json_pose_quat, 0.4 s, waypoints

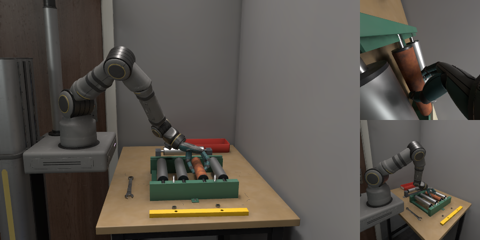R 513 -73 56, 19 -48 -86, 98 0 21, 31, tips 13 17 104, 20 60 105, 5 61 105. Base. Camera 343 -1092 465, 9 97 -21, 100 -9 1
{"arm": {"position": [0.513, -0.073, 0.056], "rotation": [0.247, 0.698, 0.664, -0.102], "gripper": 0.031, "thumb": [0.013, 0.017, 0.104], "index": [0.020, 0.060, 0.105], "middle": [0.005, 0.061, 0.105]}, "base": [0.000, 0.000, 0.000]}

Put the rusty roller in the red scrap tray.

{"arm": {"position": [0.512, -0.073, 0.069], "rotation": [0.279, 0.686, 0.659, -0.136], "gripper": 0.016, "thumb": [0.015, 0.046, 0.094], "index": [0.018, 0.044, 0.100], "middle": [0.005, 0.046, 0.100]}}
